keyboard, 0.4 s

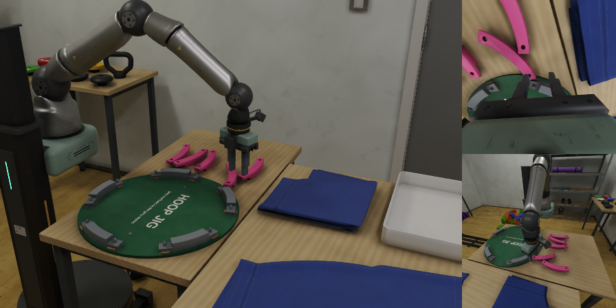R 22 619 1286, 0 100 0, 73 0 -68, 39. Camera 685, 0 41 91, 100 0 0

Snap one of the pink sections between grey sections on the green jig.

> d29 f6 w69 q4
